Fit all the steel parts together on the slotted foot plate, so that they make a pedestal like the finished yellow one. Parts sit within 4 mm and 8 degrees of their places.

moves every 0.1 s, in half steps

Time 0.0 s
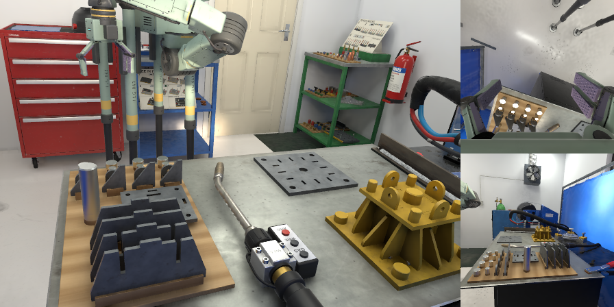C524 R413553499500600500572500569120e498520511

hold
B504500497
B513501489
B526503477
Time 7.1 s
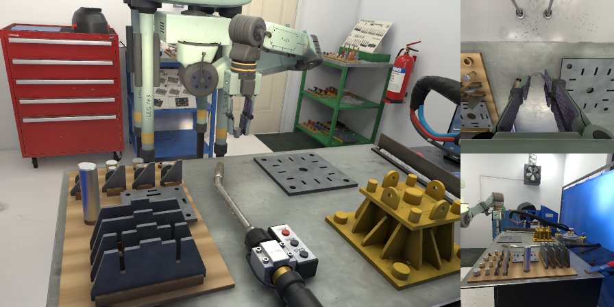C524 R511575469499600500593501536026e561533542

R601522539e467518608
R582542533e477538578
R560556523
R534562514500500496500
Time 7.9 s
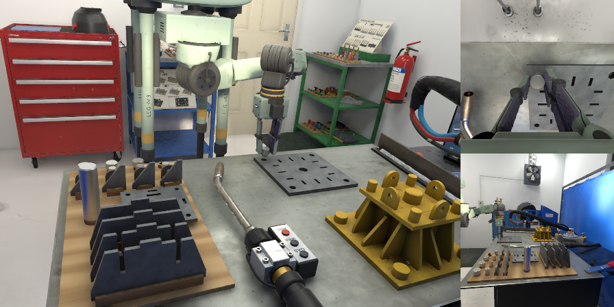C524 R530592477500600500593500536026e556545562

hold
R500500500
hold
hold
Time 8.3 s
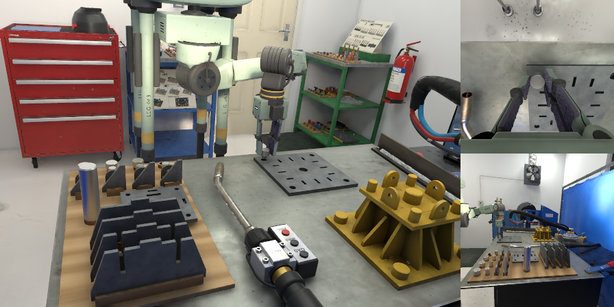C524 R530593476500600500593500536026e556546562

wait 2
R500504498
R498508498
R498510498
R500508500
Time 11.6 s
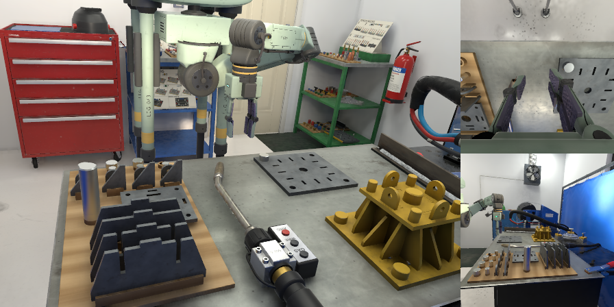C524 R507577467501600500593499536043e559527542

R393504461e501444384
R392504463e504478362
R392504465e502508342
R390506465500500504500e492518334
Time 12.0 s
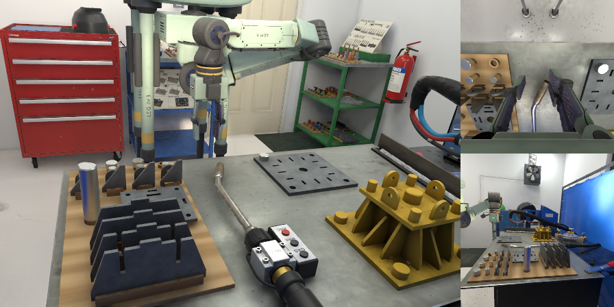C524 R485578459501600500593499536043e560520514

R390504465e472504342
R390504467e454500347
R392506469e442506353
R396510471e434522359
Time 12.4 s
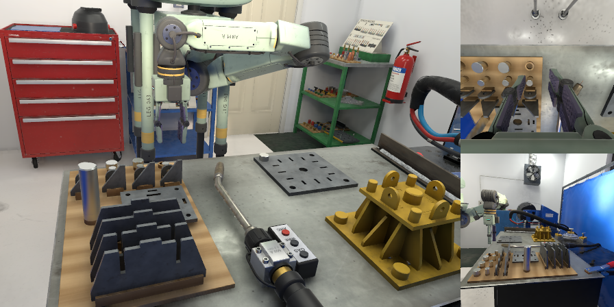C524 R463579453501600501593499536043e551521482

R404516473e432516383
R414522477
R438530483
R458534489
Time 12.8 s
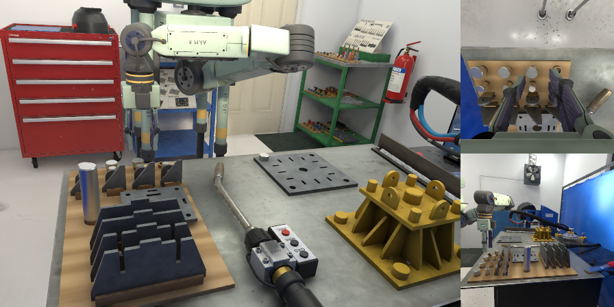C524 R447584449501600501593499536043e537522462

R478532492
R492524496
R500512500
hold
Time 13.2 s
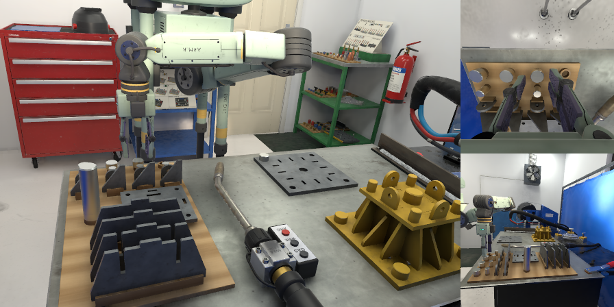C524 R446588448500600500593500536043e535523459

hold
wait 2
R500506500
R500512500
R500520500
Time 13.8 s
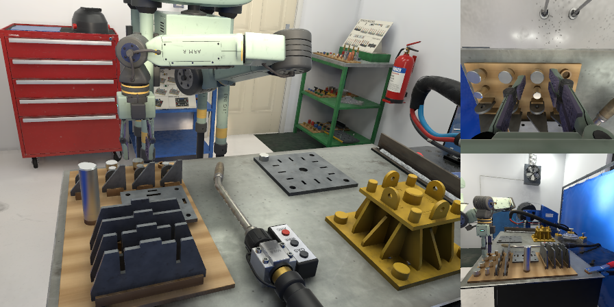C524 R446590448500600500593500536043e535523459

R500522500
R500522500
R500516500500500500460
R500510500500500500460
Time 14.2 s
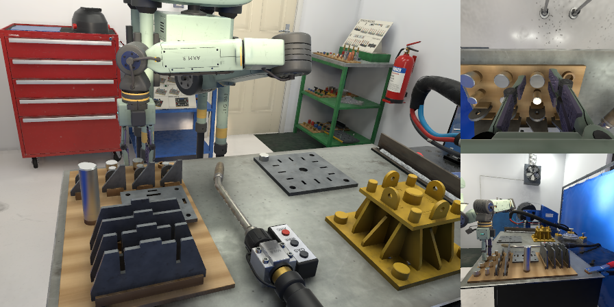C524 R446594448500600500593500536039e535525458

R500506500500500500460
R500504500500500500464
hold
hold
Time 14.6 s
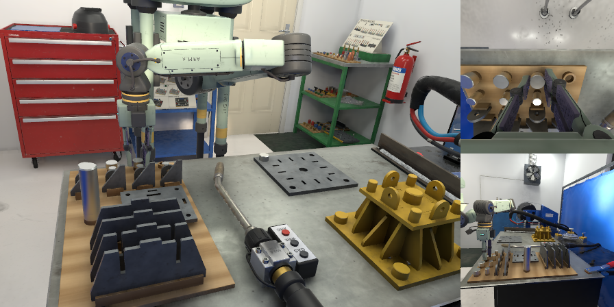C524 R446594448500600500593500536026e535525458

R500488500
R500474500
R504452500
R514436502500496500500
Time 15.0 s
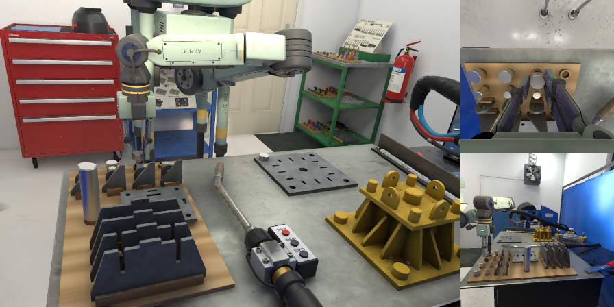C524 R446587448500600500593500536026e535523459

R544436509500486500500
R578444519500474500500
R600464525500464500500
R610482529502460500500
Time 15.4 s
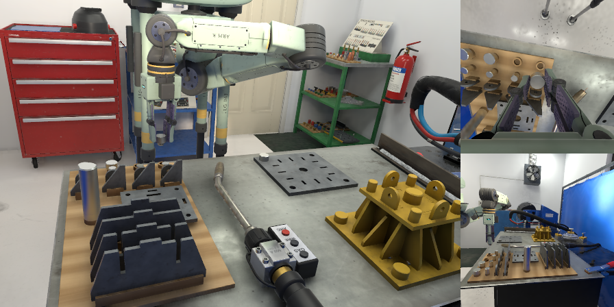C524 R462577452499600499584501554026e547522475

R614494529502460498500
R614498529502460498500
R616502532502458498500
R612502535502460498500e538530644
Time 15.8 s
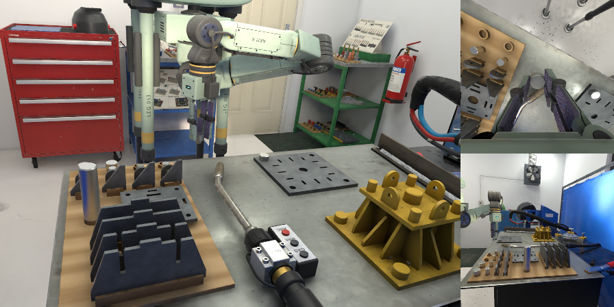C524 R486577458499600500566501575026e561529502

R610502537500460498500
R613500539500458498500e506516654
R611502539500460498500e488502652
R613502541502460498500e476498646
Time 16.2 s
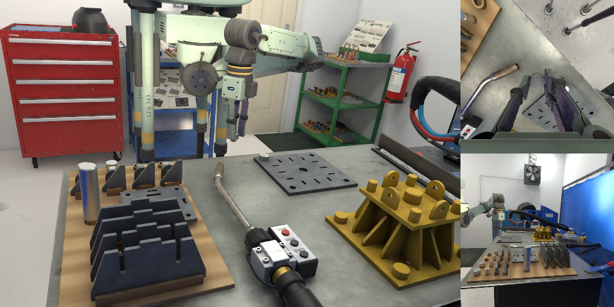C524 R509577466500600500541501591026e563533534

R611502543502460498500e462488635
R609500543500460498500e458494619
R609500543500460498500e457500603
R609500545500460500500e449486591
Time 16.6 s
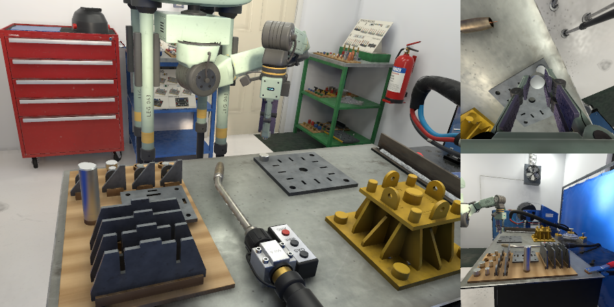C524 R531577475499600500514500599026e555533559

R611502545500458500500e449482579
R609502545500458498500e459494561
R609508545500460498500
R607518545502460498500
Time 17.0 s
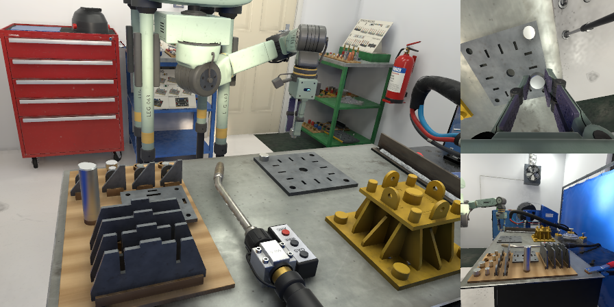C524 R553578485499600499485500599026e546532573

R597532541502462498500
R578542531500468498500
R552550521500478498500
R530552512500488498500
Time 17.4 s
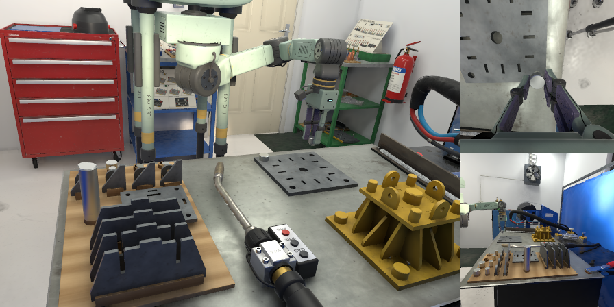C524 R567587491499600500465500594026e544537577

R512544504
R504528500
R500514500
hold
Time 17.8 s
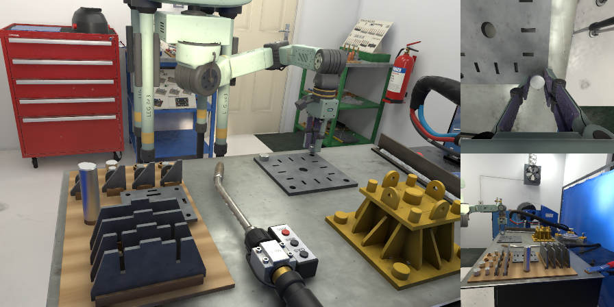C524 R569593491500600500464500593026e544540578

hold
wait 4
R500504498
R500508498
R500508498
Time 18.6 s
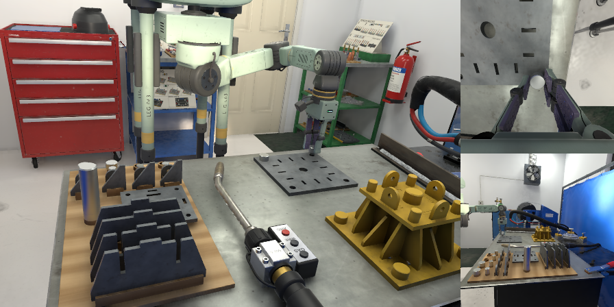C524 R569594491500600500465500593026e544541578

R500508500
R500508500
R500508500
R500510500
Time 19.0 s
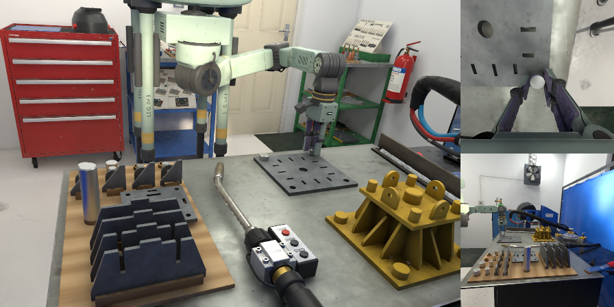C524 R569595491500600500465500593026e544541578

R500510500
R500508500
R500504500
hold
hold
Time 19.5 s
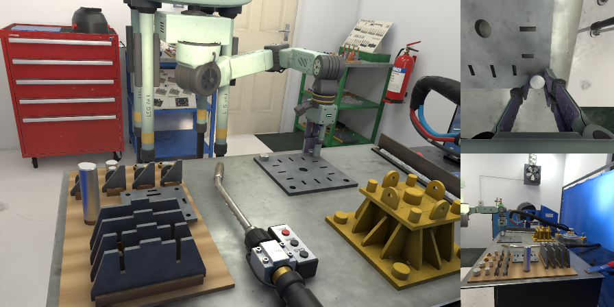C524 R569597491500600500465500594026e545542578

R500504500500500500513
hold
hold
hold
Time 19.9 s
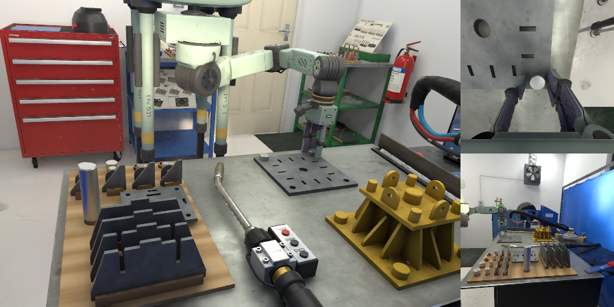C524 R569597491500600500465500594039e545542578

hold
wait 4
R500488500
R500472500
R496450498500498500500
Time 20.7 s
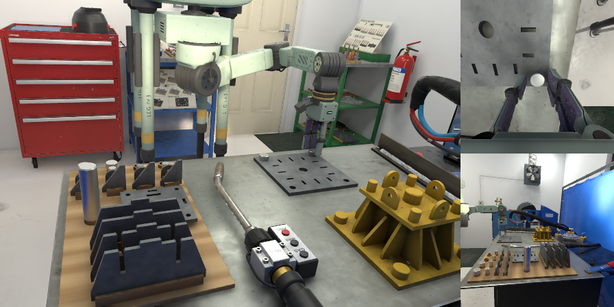C524 R568593491500600500464500593039e544541578

R484434492500496500504
R454436481500486500500
R422450467500476500500
R401468457500468500500e504446474
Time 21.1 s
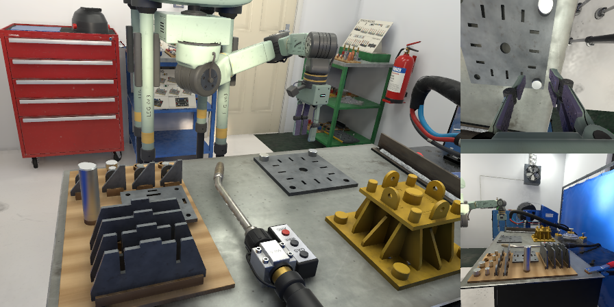C524 R557581486501600500453501589043e544533576

R395482455500464502500e506446468
R391492455500462502500e508446462
R391498455500462502500e513456452
R389500453500462502500e529476440
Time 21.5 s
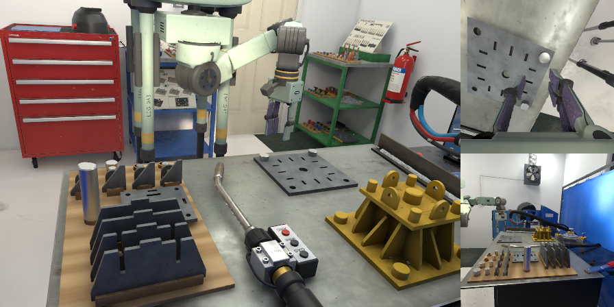C524 R535580477501600501432500573043e546522568

R391502453498462502500e543500427
R389502453498462502500e545500413
R389500455498462502500e547504397
R391500457500464502500e544506383
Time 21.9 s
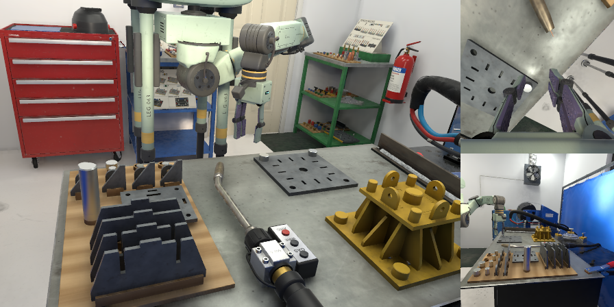C524 R513579468501600500415501552043e554520550

R389500457500464502500e538502367
R389500459498464502500e524500360
R385500461498462502500e516508346
R390502463500464502500e504516338
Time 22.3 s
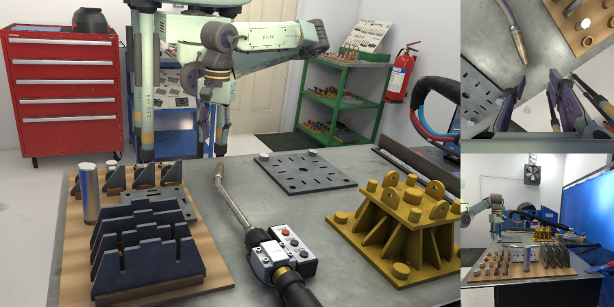C524 R490579459501600500404501528043e560520520

R390500463500464504500e484504342
R388500465498462502500e466500344
R388498467498462502500e450506347
R388500467500464502500e440508355
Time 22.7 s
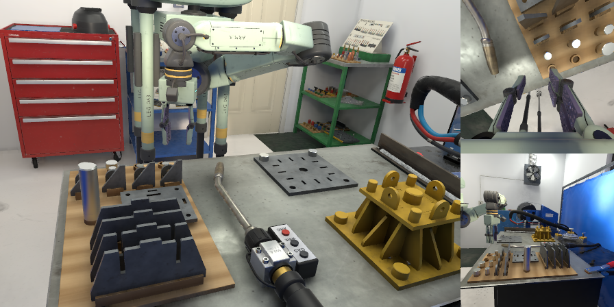C524 R470579453501600500400501505043e553520487

R390500467500464502500e426504367
R388502469500462502500e414508375
R388504469498462502500e408518383
R398512471498466502500e415520403
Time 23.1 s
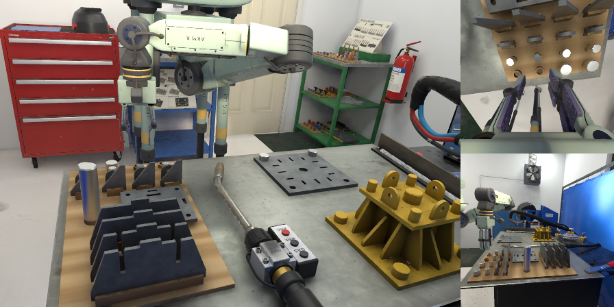C524 R445580446501600500403501476043e536522461

R408518475498472502500e417508425
R428528481500480502500
R452532487500490502500
R476530490498496502500
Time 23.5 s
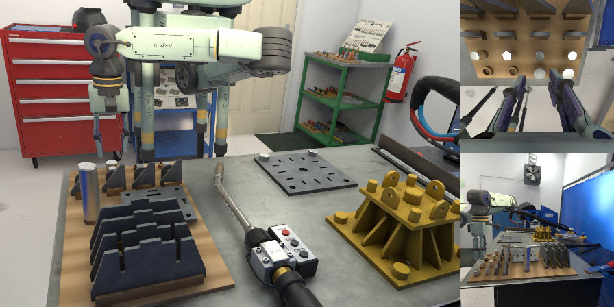C524 R431586442500600501407501464043e522523448

R492524496
R500514500
R502506500
hold
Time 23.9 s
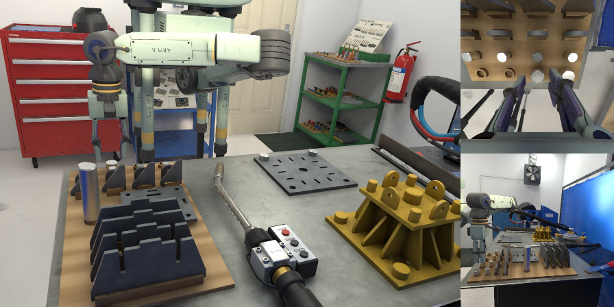C524 R431588442500600500407500464043e521524448

hold
hold
R500504500
R500510500
R502520500
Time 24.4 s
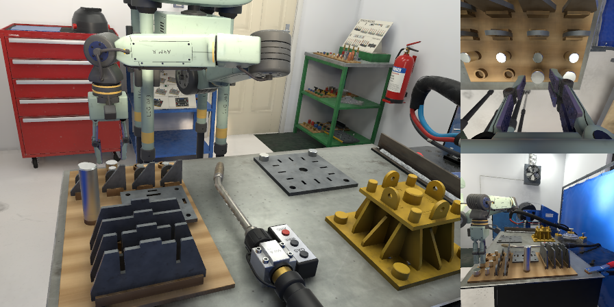C524 R431590442500600500407500464043e521524448

R502526500
R500524500
R498516500500500500460
R500508500500500500460
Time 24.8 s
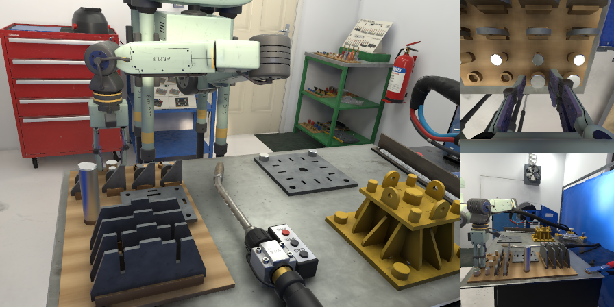C524 R431594442500600500407500464041e521526447

R500506500500500500460
R500504500500500500462
hold
hold
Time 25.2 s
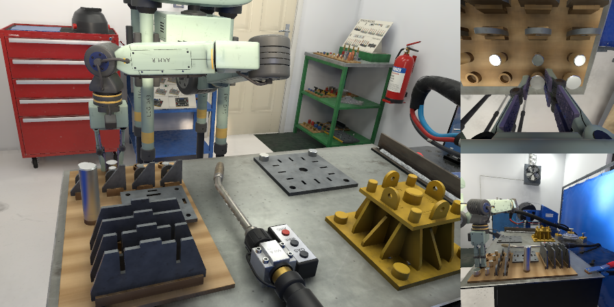C524 R431594442500600500407500464027e521526447

hold
hold
R502490500
R502476500
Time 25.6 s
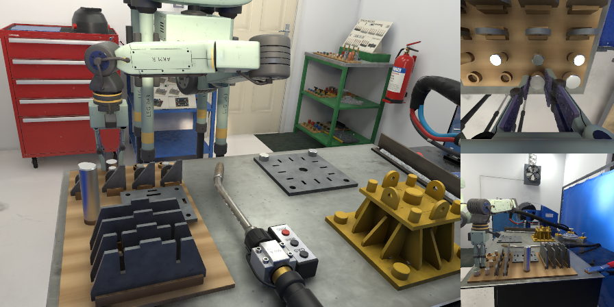C524 R431593442500600500407500464026e521526447

R506454500
R514438500
R544440497
R580450495e573502553
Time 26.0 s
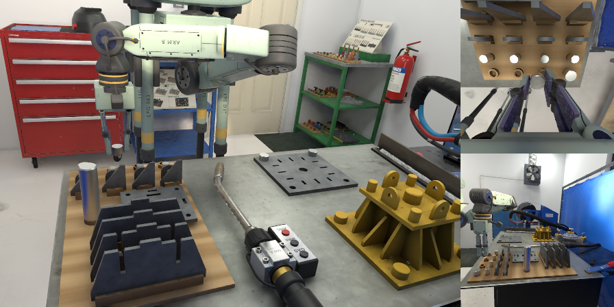C524 R437582442500600500407500464026e525522451

R602466495e589518565
R610480495e589526573
R614490495
R614496495
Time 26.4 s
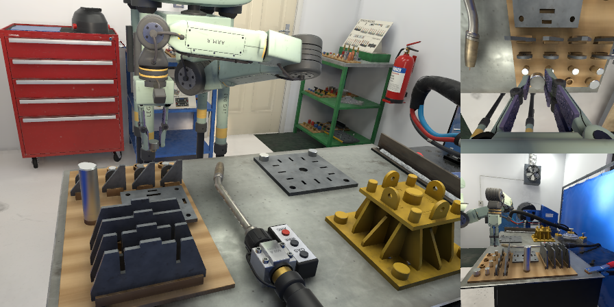C524 R457578441499600500407499464026e544527467

R614496495
R616496495
R616496495e551506603
R616498495e539500602
